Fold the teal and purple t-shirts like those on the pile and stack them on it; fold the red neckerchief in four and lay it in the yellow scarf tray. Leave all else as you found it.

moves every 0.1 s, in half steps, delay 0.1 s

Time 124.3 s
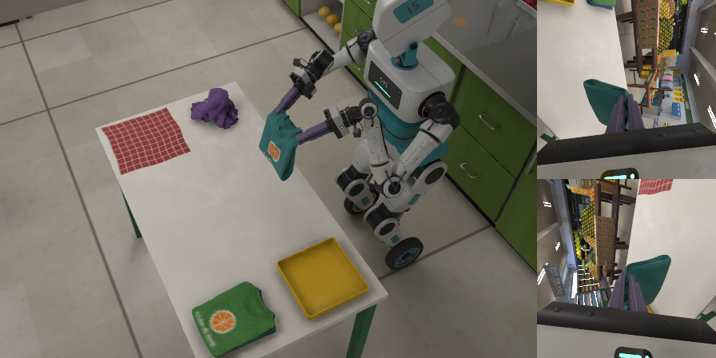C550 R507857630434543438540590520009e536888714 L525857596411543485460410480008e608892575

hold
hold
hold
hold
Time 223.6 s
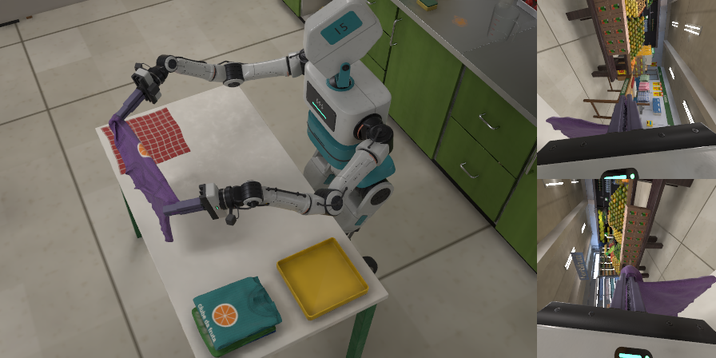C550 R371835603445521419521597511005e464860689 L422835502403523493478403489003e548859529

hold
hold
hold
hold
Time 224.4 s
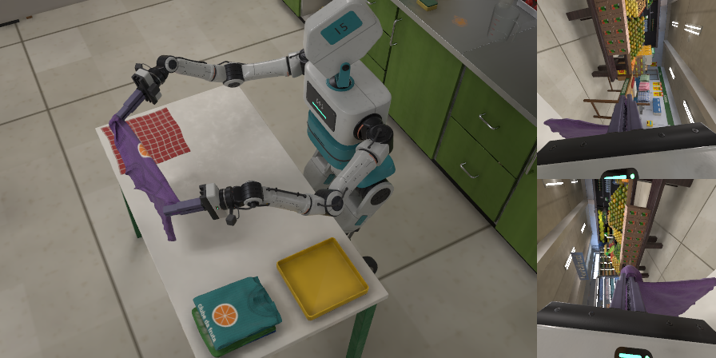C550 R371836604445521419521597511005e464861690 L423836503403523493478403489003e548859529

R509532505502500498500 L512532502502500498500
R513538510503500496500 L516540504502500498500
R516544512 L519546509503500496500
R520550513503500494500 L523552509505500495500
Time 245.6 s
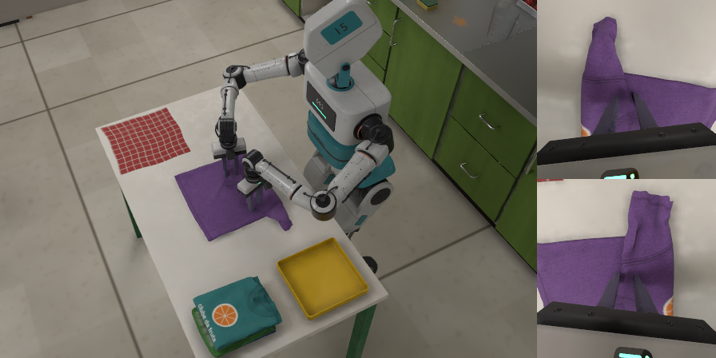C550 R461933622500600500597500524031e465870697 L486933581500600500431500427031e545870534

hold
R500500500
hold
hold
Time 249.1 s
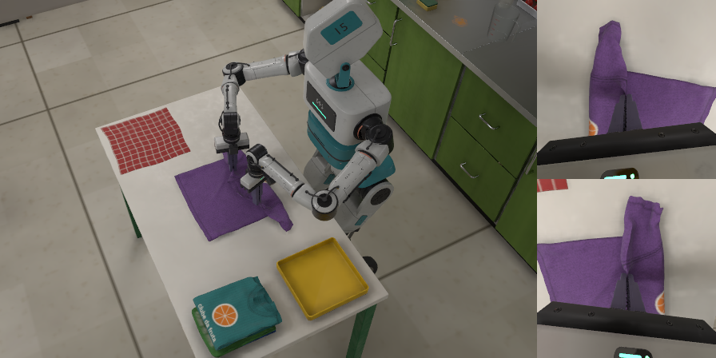C550 R463926624496600498597504524003e465868700 L489927582497600498432497427002e546868533

R517474508495500509500 L515474508494500511500
R515478508495500507500 L515482508495500507500
R511484506497500506500 L511488506497500506500
R506492503 L506494503
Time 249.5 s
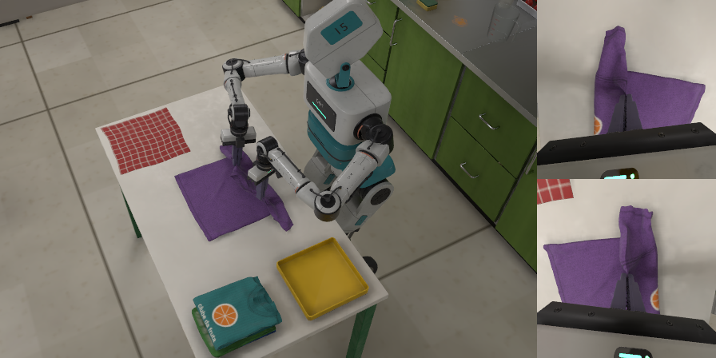C550 R467921625489599494596512524003e465866703 L492921584489599494432488428002e548866531

R502498502
hold
hold
hold
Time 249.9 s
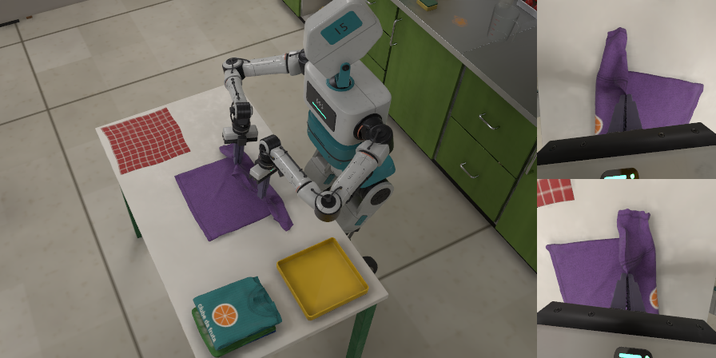C550 R468920626488599494596513524003e465866703 L493920584487599494432487428002e548866531

hold
R510492503497500504500 L508492503497498504500
R519484509497500508500 L515482506495498507500
R524476514495500509500 L519476509495500509500
R526474514495502509500 L521474511495500507500e498484498
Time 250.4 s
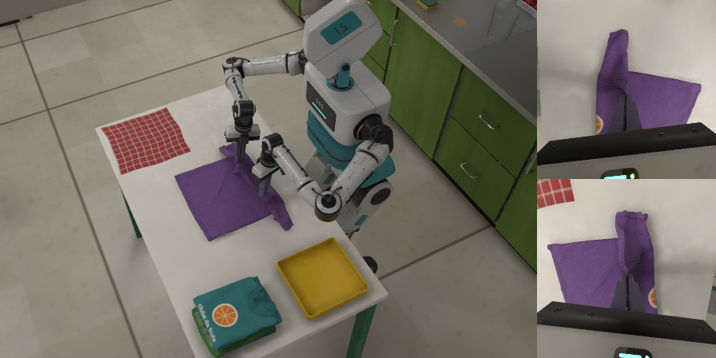C550 R470918627485599492596516524003e465865704 L494919585485599492433484427002e548865530

R525478512497502510500 L519476509495500507500e496476499
R519482511497500508500 L517482508495500505500e499472494
R511490506 L510490503e498482498
R504496503
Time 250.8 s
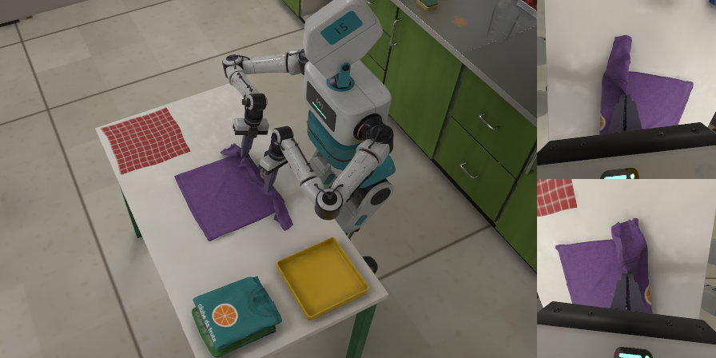C550 R475913630478597489594524523003e465864706 L498914587479597489434477428002e548861529

L500500500500500500500
hold
hold
hold
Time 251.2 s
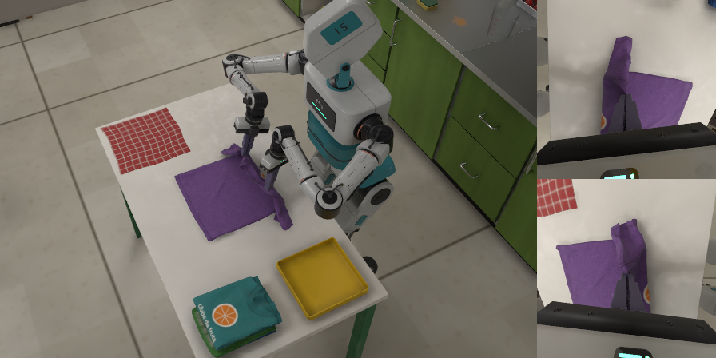C550 R475913630478597489594524523003e465864706 L499913587479597488434477428002e548860529

B498500500
B490500500
B476500500
B461500500
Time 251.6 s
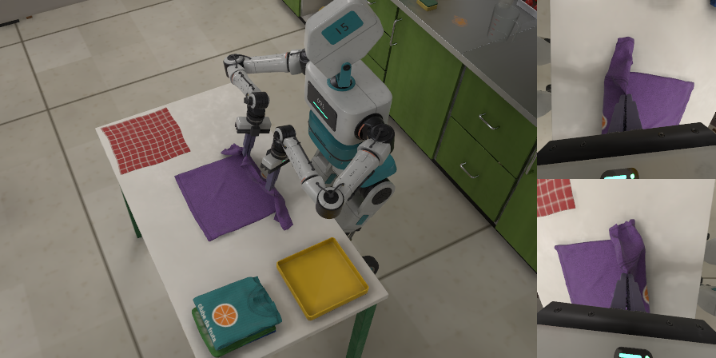C550 R478913631479597489595523523003e466864707 L501914588479597489434478428002e550860530

B453500499
B453500499
B461500500
B475500500
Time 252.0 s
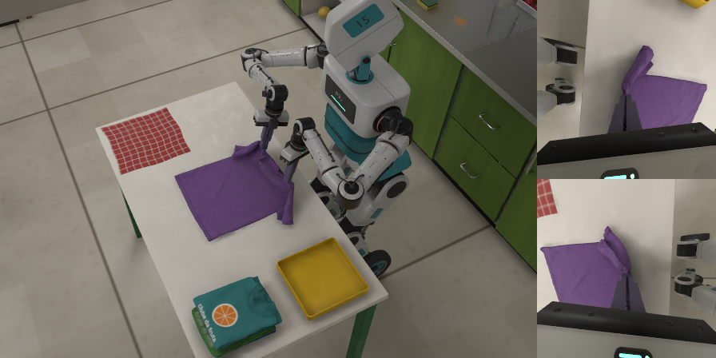C550 R496912641478597489594524522003e483864716 L519913597478597488434477428002e566860539

hold
hold
B500500500
hold
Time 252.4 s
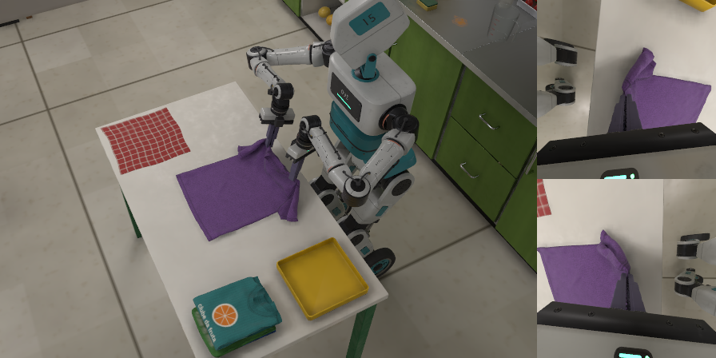C550 R499913642478597489595524522003e488864719 L522913599479597489434477428002e572860542

hold
hold
hold
hold
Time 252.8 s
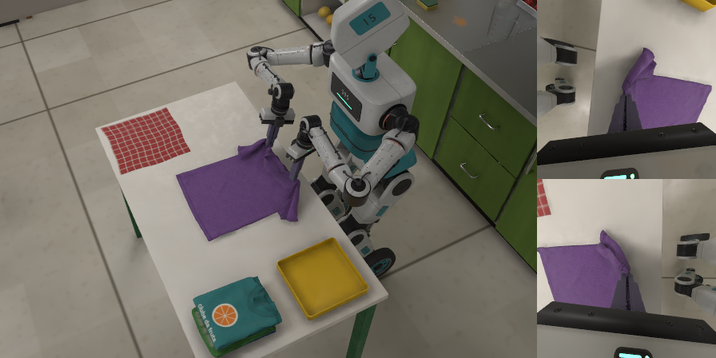C550 R499913642478597489594524522003e489864719 L523913599479597489434477428002e572860542

hold
R502502500497500504500 L502502500497500504500
R506506501497500506500 L504506501497500506500
R508512503497500510500 L508510503495500509500
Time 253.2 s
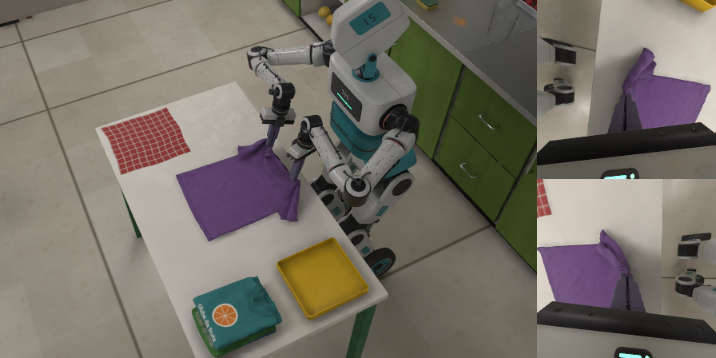C550 R500913643477596488594526522003e489864719 L523914599477597488435475429002e572860542

R510516503494500511500 L510514503494500511500
R512520504492500513500 L512518504494500513500
R513522506494500513500 L512520504494500513500
R513524506494500511500 L511522506494500511500
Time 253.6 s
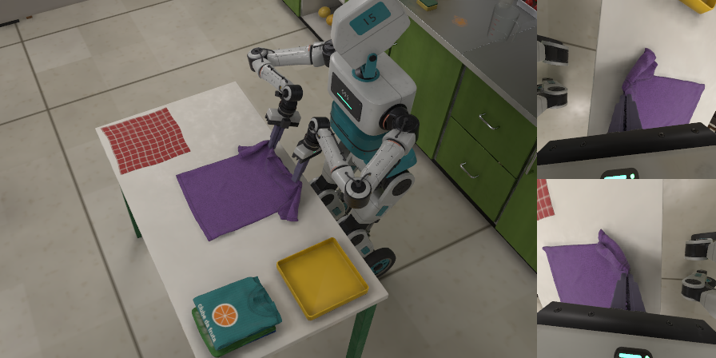C550 R502917643468593484591535521003e489866720 L525917600468593484437467430002e573862541

R513526506494500511500 L511524506494500511500
R511530506495500509500 L513528506495500509500
R511532506495500509500 L513532506495500509500
R511534506497500508500 L511534506495500509500
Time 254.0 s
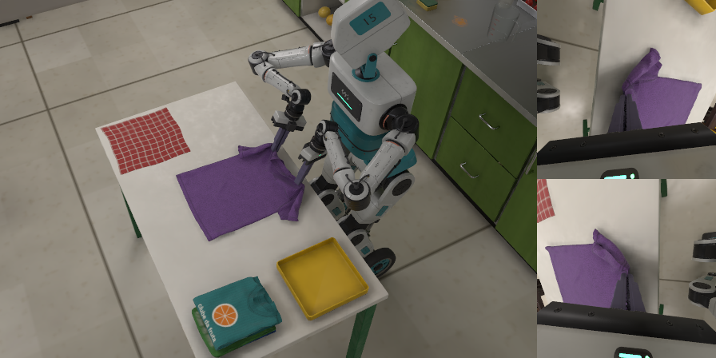C550 R505923645461590480588543519003e491870721 L528923601461590480440459431002e573866542

R511534506497500508500 L509534505497500508500
R509528505497500506500 L507528505497500506500
R506520503497500504500 L506520503497500504500
R502512502 L504510503
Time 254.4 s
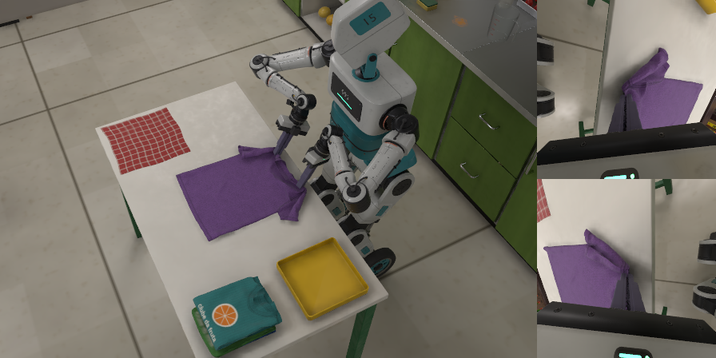C550 R507930646457587478586547518003e492876721 L530930603456587478443454432002e574871544

R502504500500500502500 L502504500
R500500500
hold
hold
L500500500500500502500
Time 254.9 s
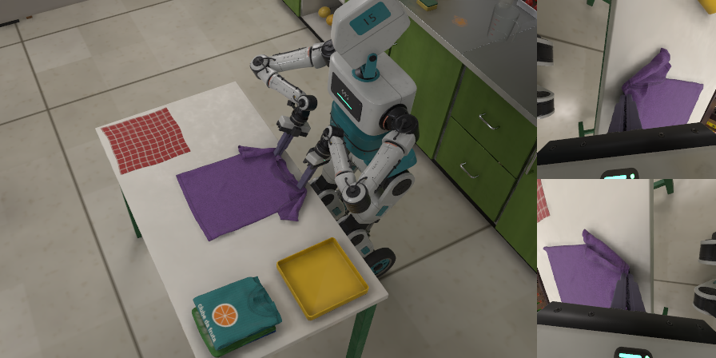C550 R508931646456587478586548518003e493877721 L530930603456587478443454432002e574872544

hold
hold
hold
R500496500501500496525 L500496500501500496526
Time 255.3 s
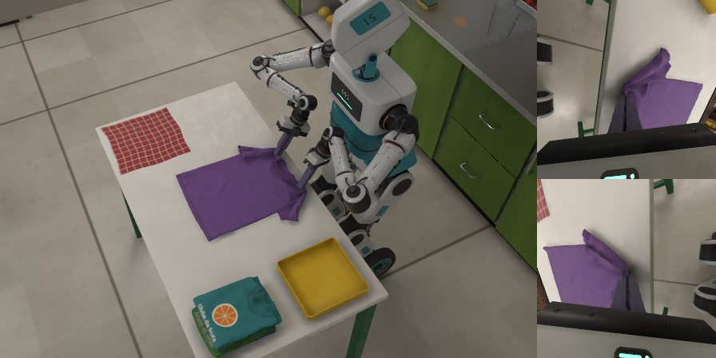C550 R507931646456587478586548518003e493877721 L530930603455587478443453433002e574872544

R500492500503500492540 L500492500503500492540
R502494502506500487540 L502492502506500489540
R507496505508500483540 L508496503508500483537
R511500506511500479536 L511502506511500477500
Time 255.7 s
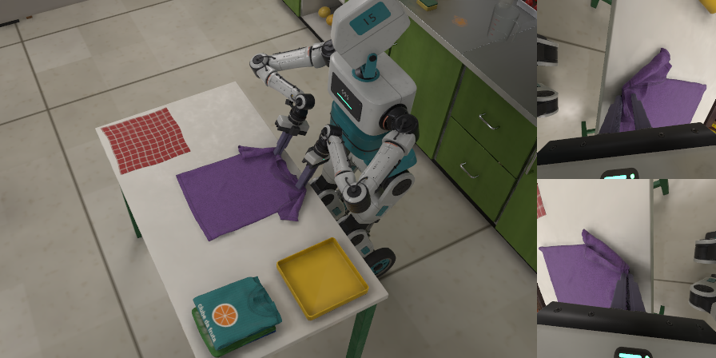C550 R508929646461590480588543519012e492875722 L530929603460589480441458431032e574871543

R515506508513500478500 L515506506514500476500
R523510511514500476500 L523510511514500476500
R530510514512500475500 L530512516513500478500
R536510517512500475500 L534510519511500477500e500500500
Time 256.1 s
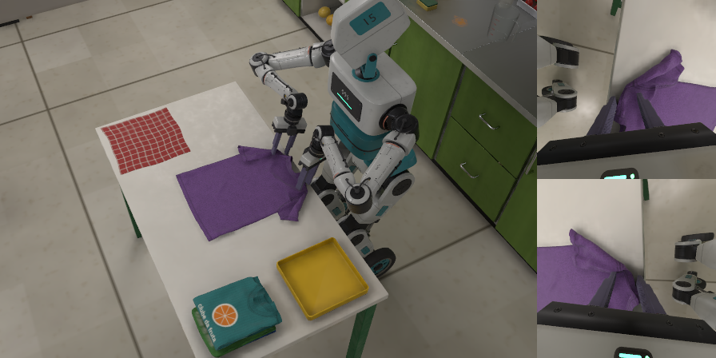C550 R511930648477597488594525523048e492874722 L534930604477597488435476428048e575871542

R536508519511500477500 L536508519511500477500
R536504519511500481500 L536504519511500481500
R534498519508500485500 L536498517508500485500
R530484516506500489500 L530484514506500489500
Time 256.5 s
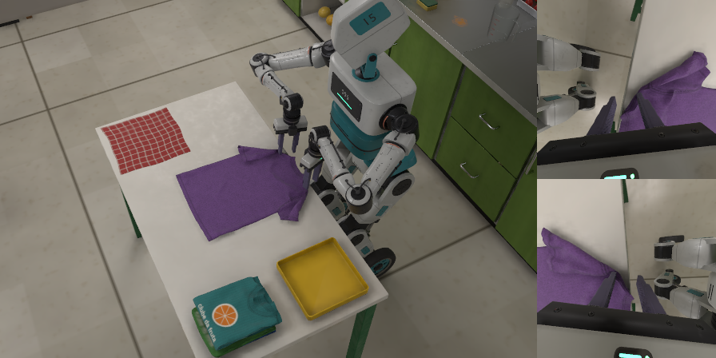C550 R519932652493600496597507524048e492875722 L542932609493600497432493427048e576871542

R521468511505500493500e491478495 L521468511503500490500
R504442501503500496500e483452492 L504444503
R491428495e483438490 L493430495e484450498
R492452497e491458495 L493452495e491458495
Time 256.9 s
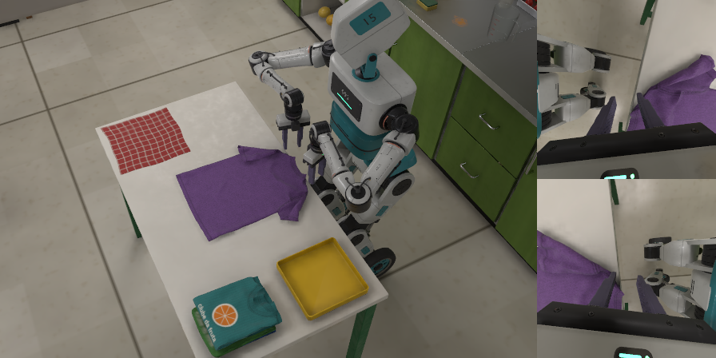C550 R523925654499600499597501524048e490869721 L546925611499600500432499427048e574869542

L496484497
R500500500
hold
R498500500500498498500 L500500498500502500500
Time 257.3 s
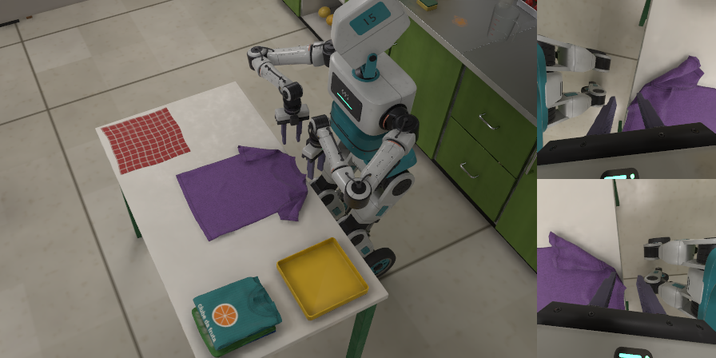C550 R522918654500600500597500524048e489864720 L545918610499600500432499427048e573863542

R490498499500494498500 L495498491500506500500
R480496495500490500497 L490496482500510500497
R471494494500484502500 L486494472500514500500
R463494493500478500500 L483494463500520500500
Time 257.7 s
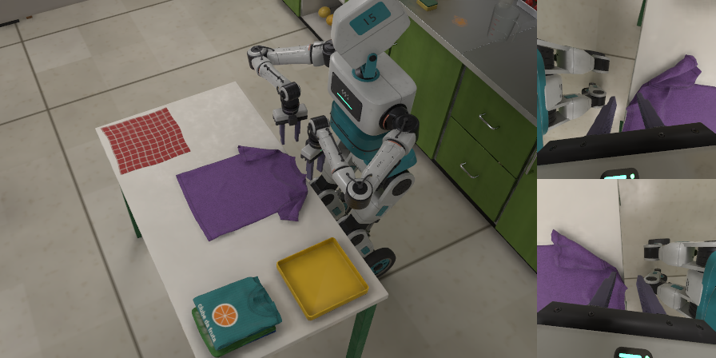C550 R520918653501600500596500528048e489864720 L544918608500600500429499430048e575863541

R453494491500474500500 L478494455500526500500
R447494490500470500495 L475494450500530500494
R447496489500466500500 L473496448500532500500
R447498489500466502497 L473496448500532500500
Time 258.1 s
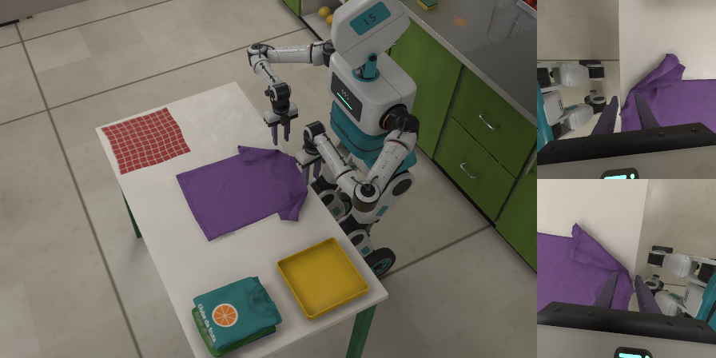C550 R510917651501600500589499546040e489862722 L539917599500600500417500445039e580861536

R449498487500466502500 L475498448500532500500
R449498487500466500500 L475498450500532500495
R452500485500466500500 L474500452500532500500
R454502483500466502500 L476500452498532502500
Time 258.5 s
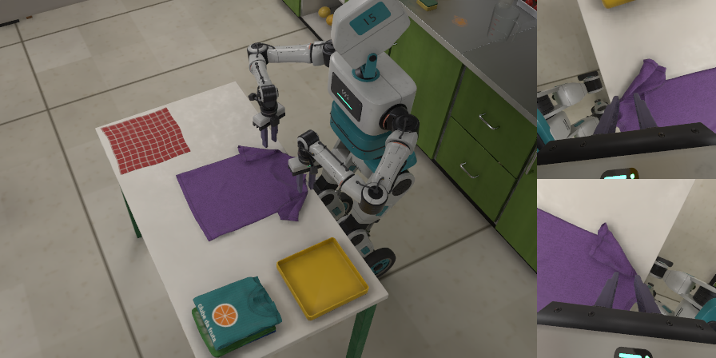C550 R499916649501600501573499568037e489861722 L534916587500600501406501467034e585860534

R456506484498468502500 L476504454498532502500
R456510484498468502497 L476508454500532500500
R456516484500466500500 L478512456500532500500
R458520484500466500500 L478518456500532502500
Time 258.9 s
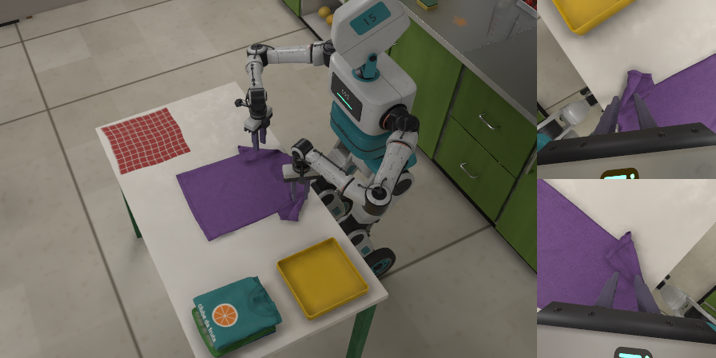C550 R489917645501600500554499584037e489861719 L528917577501600501400501491034e588860532

R460524484500466502500 L478522458498532502500
R462528485498468502500 L479524463498532500500
R468528485498472502500 L482524467500528500500
R471524488500476502500 L484522473500522502500
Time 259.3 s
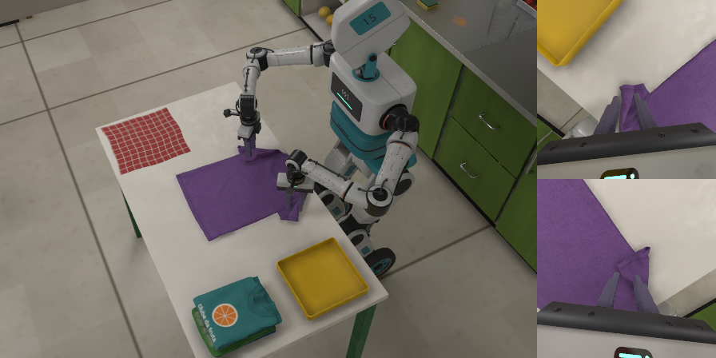C550 R480923642501600501531499595034e488863715 L523921568501600500401501515034e588861532

R479516489500482500500 L489516480500518502500
R487512492498488500500 L492510487500512500500
R494508497500494502500 L495506493500506500500
R498502500500498502500 L498502498
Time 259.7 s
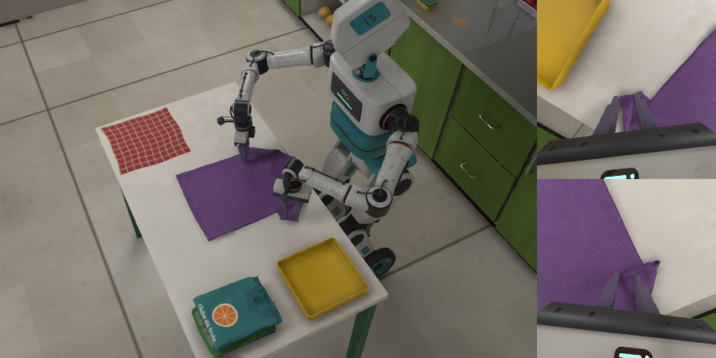C550 R475927639501600500516500599034e488864713 L521925563501600501404500529034e589862532

hold
hold
R505502505 L511500508500500502516
R511506510 L522502513498498502536
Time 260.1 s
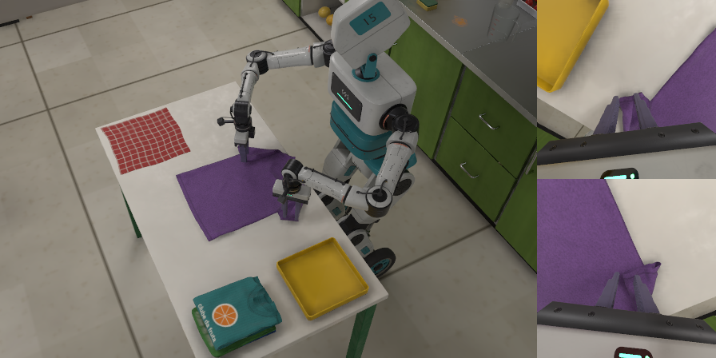C550 R475927639500600500515500599034e488864713 L520925563500600500405500530034e589862532

R511510510 L522506513e513496494
R507512507e501500510 L516510512
R504516503e500498502 L509518507
R500518500 L504528501
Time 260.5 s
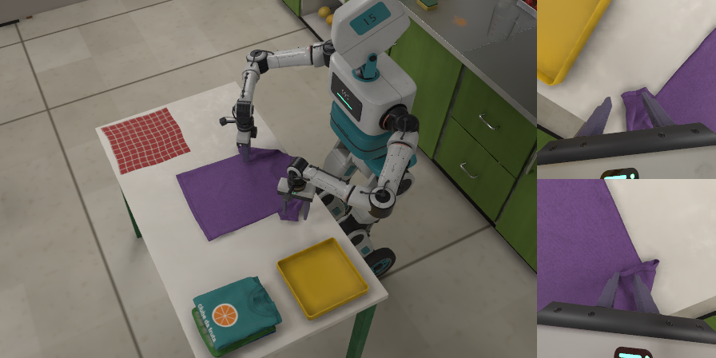C550 R477929641500600500516500599034e489865715 L525927566499600499404500529070e591862531

R500518500 L500530498
R500516500 L498528500
R500510500 L500516500
hold
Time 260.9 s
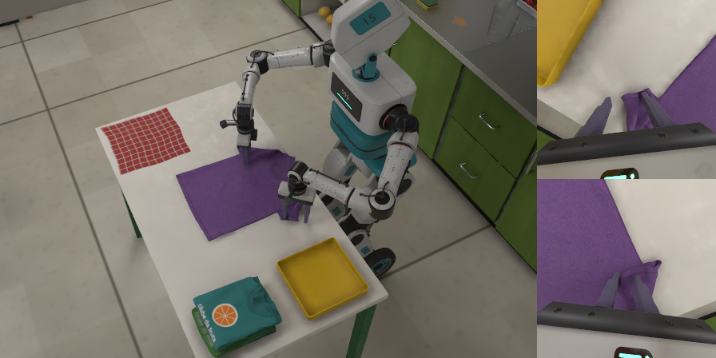C550 R477933641500600500516500599034e489866715 L525933566500600499404500529070e592865531

L500500500
hold
R500500500500500500496
hold
R500500500500500500490
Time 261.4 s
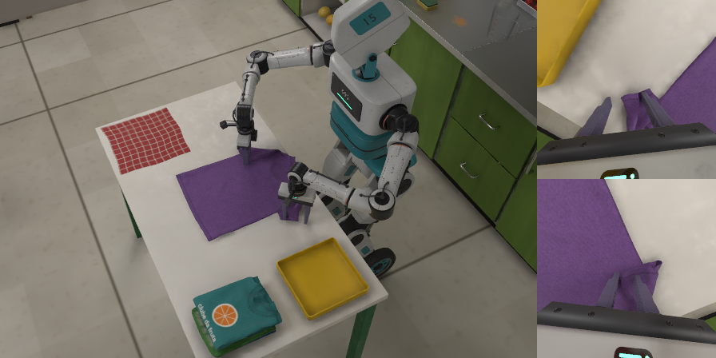C550 R477933641500600500516500599033e489866715 L525933566500600499404500529070e592865531

hold
hold
hold
R500500500500500500496
hold
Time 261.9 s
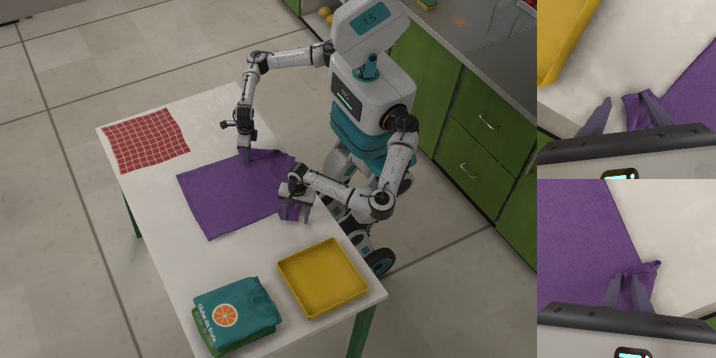C550 R477933641500600500516500599019e489866715 L525933566500600499404500529070e592865531

R500500500500500500497
hold
R500502500500500500497
hold
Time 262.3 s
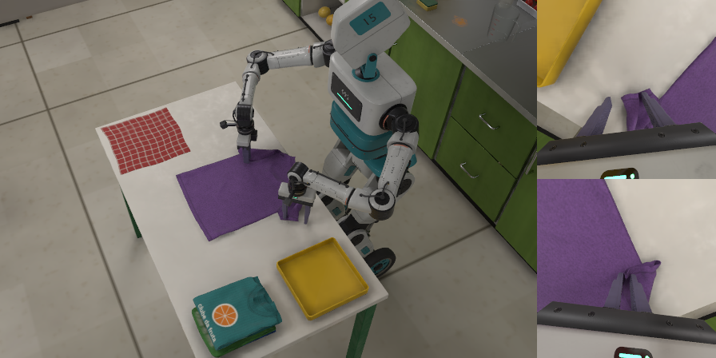C550 R477933641500600500516500599014e489866715 L525933566500600499404500529070e592865531

R500500500500500500493
R500500500500500500493
R500500500500500500495
hold
hold
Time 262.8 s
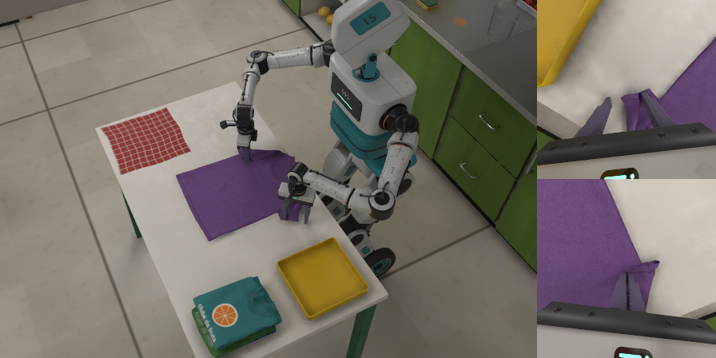C550 R477933641500600500516500599004e489866715 L525933566500600499404500529070e592865531

hold
hold
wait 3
R500494502496500501500 L502500498
R501488504494500501500 L506500497
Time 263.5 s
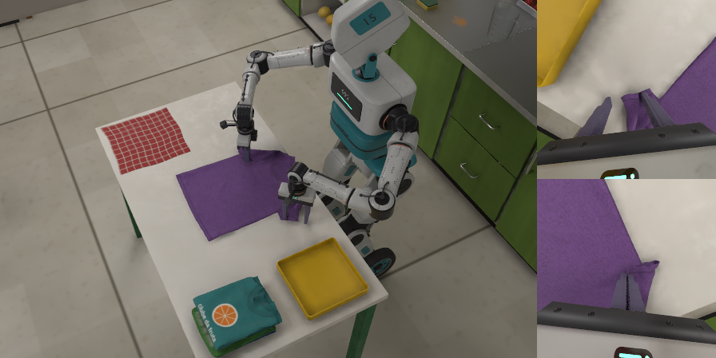C550 R477933641500600500515500599003e489866715 L525933566500600499404500529070e592865531

R501478508492500501500 L510500497502502500500
R503472510492500501500 L515500496
R503466519490500501500 L519500495
R504466527488500502500 L521500495
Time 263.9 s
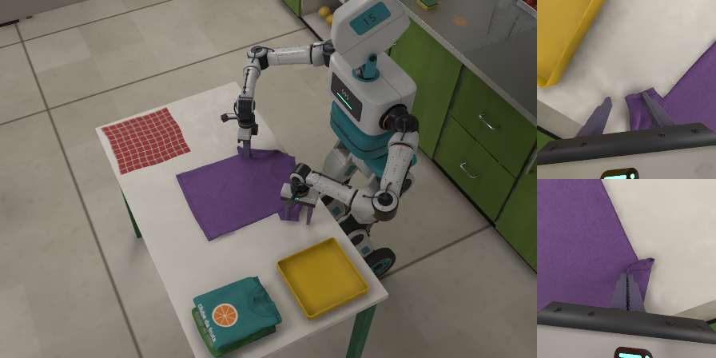C550 R477928643499600494515506599003e489865721 L528933565499600500405499530070e594865530

R505470533486500502500 L521500495
R505476537486500500500 L521500495
R507482539486500500500 L519500493
R506490541488500500500 L519500493
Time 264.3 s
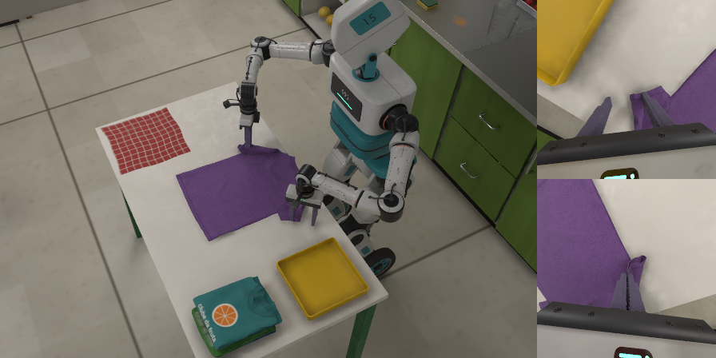C550 R478921651497598483515517597003e492863734 L532933564499600500405499530070e599864529

R506498541488500502500 L521500493
R507506539486500502500 L521502495
R507512539486500502500 L521502495
R505518537486500500500 L521500493
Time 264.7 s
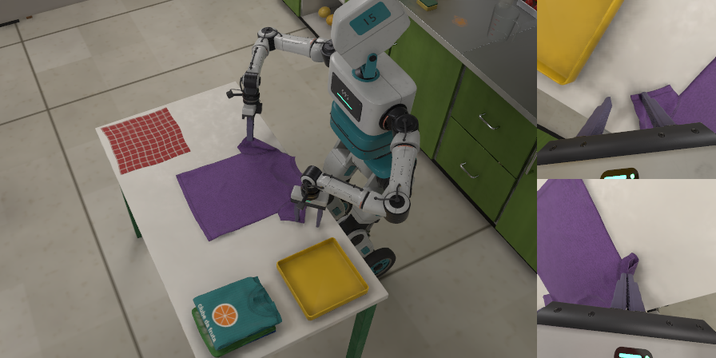C550 R480922660495596473515528595003e499862749 L537934562499600500405499530070e603864528

R505526533486500500500 L521500493
R504530529486500502500 L519500495
R503532523488500502500 L519500495
R502528516490500501500 L517500496
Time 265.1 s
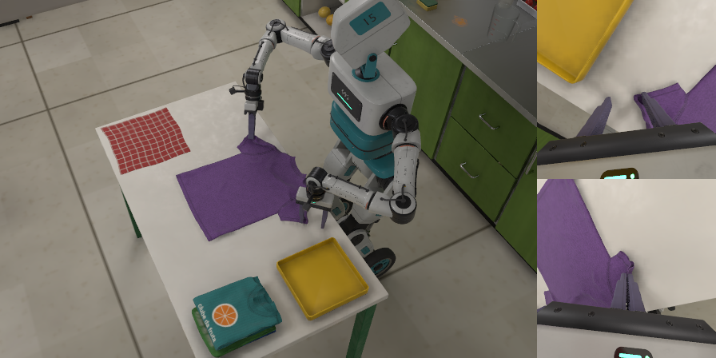C550 R481927667494593463515538592003e508861762 L541933561499600500405499530070e608863527

R501522510492500501500 L511500495
R501516506494500501500 L506500497
hold
R500502500
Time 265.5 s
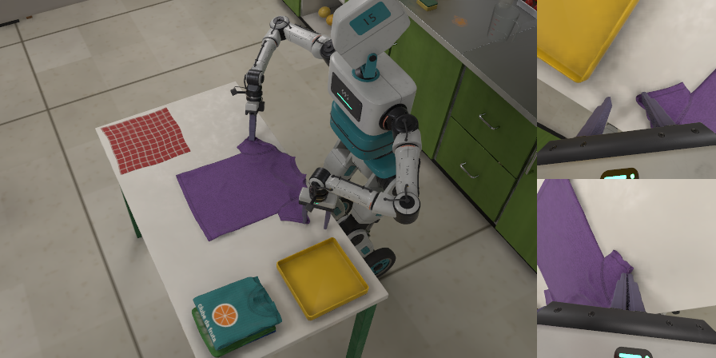C550 R481932669494591458514542589003e513860766 L543933560499600500405499530070e611863526

hold
hold
hold
R498496500508502499525 L506500499498498498500
R500494500516502498540 L512500498
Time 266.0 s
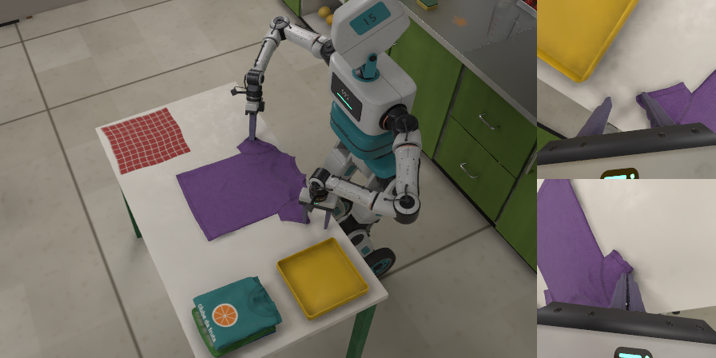C550 R481932669494591459514542590003e513860766 L544933560500600500404500530070e611863526

R500494502523500497540 L515500496
R501496508525500495537 L515500494
R502502512527500496500 L515500496
R503508519527500496500 L515502496
